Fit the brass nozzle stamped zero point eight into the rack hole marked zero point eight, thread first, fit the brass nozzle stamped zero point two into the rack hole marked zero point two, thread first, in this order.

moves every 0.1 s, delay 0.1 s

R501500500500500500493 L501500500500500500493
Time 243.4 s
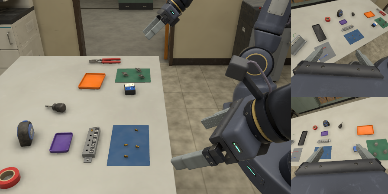C531 R501575480429568482492518598110e614509469 L522578341440568543556497583110e629509328

R500501498500498500500 L500501502
R499503494501495499500 L498503504499499501500
R497507489501490497500 L495508509498499502500
R495511483501486496493 L493513515497498503493
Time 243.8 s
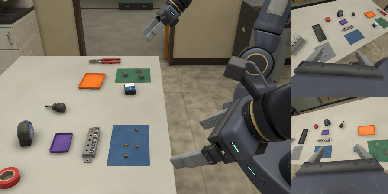C531 R501576478430569479488517598103e613509470 L521579342439567542555498583103e628509327

R494514480501483496500 L490518520496498503493
R495514478501481496493 L488520522496497504493
R495515478500481496500 L487522523496497504493
R495514479500481497493 L488521524496498504493
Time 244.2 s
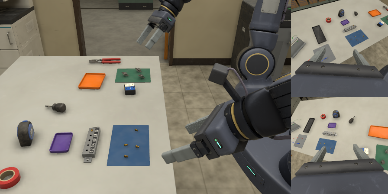C531 R499582470442573464465517592090e604508475 L516587351434566536552505585089e624509326

R495514479499481498500 L488521524496498504493
R495514479498481498493 L488521524497498504493
R495514479497481498500 L488521523498498503493
R496513479496481499493 L488522523498497503493
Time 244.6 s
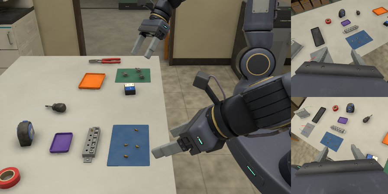C531 R496588461457574449442520579076e592509479 L511596361430565531549512586075e612509323

R496513479495481500500 L488522523499497503493e455514481
R495513479494482500493 L488521523500497503493
R496514478493482501500 L488521523501496502493
R496513479492482502493 L488520524502496502493
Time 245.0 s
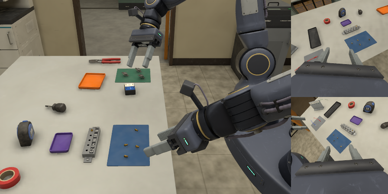C531 R494594452473570434423526558062e577511481 L505605370427562527545515588061e593514317

R496513481492483502500 L488520523502495502493
R496513480491483502493 L488522523503494502493
R496512480490484503500 L488521523503493502493
R497512481489485503493 L488521522503492501493
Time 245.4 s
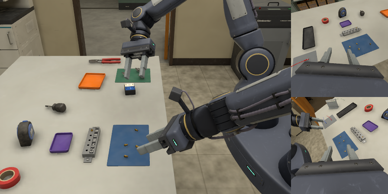C531 R491600443491559420410529531048e559518484 L499615381423559523536512592047e567526317

R497512481488485504500 L488521523504491500493
R496513481487486504493 L488521522504490500493
R496512481486487505500 L489519520504489500493
R497512481486488505493 L489518519504488499493
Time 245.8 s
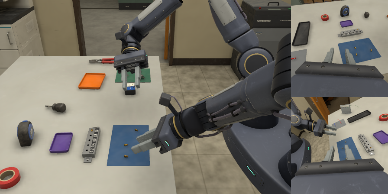C531 R489606435507543410404527506034e544529487 L493624391420558515522506597033e551537326

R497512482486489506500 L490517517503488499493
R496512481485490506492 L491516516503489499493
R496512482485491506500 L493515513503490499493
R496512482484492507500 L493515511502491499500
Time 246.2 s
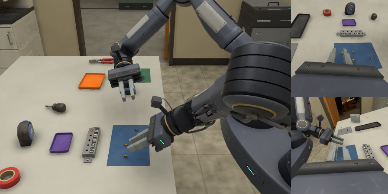C531 R488611428517526405403519488019e535539489 L489631397420559505508502600019e543543335

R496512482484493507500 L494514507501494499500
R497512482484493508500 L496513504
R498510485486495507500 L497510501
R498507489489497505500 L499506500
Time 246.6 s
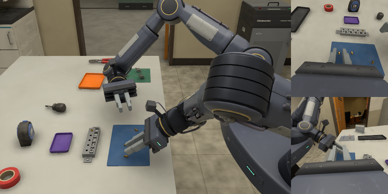C531 R486616420526504404404503474019e524558490 L487637400420560500501500600019e537550341

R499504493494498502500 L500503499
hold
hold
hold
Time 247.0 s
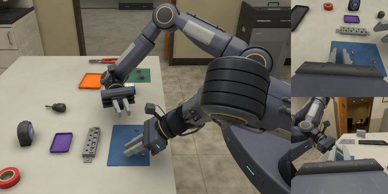C531 R485618419528500404404500472019e522562489 L486638400420560501501500600019e537551341

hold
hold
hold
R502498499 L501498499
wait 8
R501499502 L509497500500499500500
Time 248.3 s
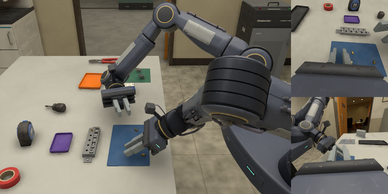C531 R485617419528500404404500472019e522561490 L486638400420560501501500600019e537551341

R500499507 L517494501500498500500
R500499514 L528490502500498500500
R500499519 L534489503500497500500
R499498522500500501500 L530495502
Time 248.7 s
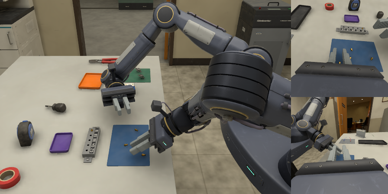C531 R485617422528500404404500472019e522562491 L492636400420560499499500600019e538549343

R499498521 L518503501500498501500
R499499516 L507508500
R500499510 L502507500
R501499504 L500504499
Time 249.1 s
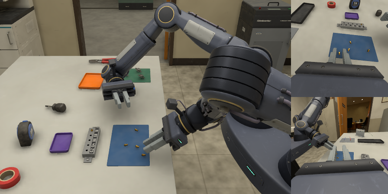C531 R484617431528500404404500472019e524562494 L501637401420560497496500600019e537549347

hold
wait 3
R501499500
hold
hold
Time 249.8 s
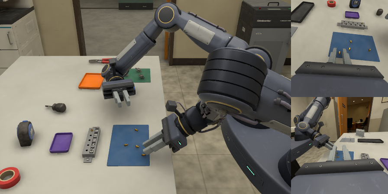C531 R484617432528500404404500472019e524562494 L501637401420560497496500600019e537550347

hold
L500504500
L498508500
L498510500500499499500
L499510500
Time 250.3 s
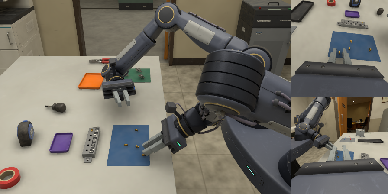C531 R484617432528500404404500472019e524563494 L500640401420560497496500600019e536552347

L500507500
L500505499
hold
hold
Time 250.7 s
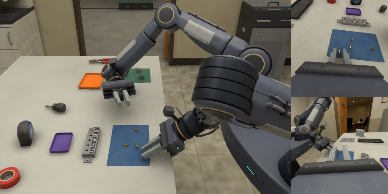C531 R484617432528500404404500472019e524562494 L499643401421561496495500600019e535554348

R501499499 L501500500501500500493
hold
hold
hold
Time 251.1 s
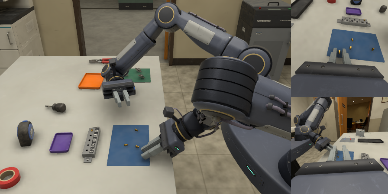C531 R484617432528500404404500472019e524562494 L499643401420561496495499600012e535554348

L501500500500500500495
hold
L501500499500500500497
hold
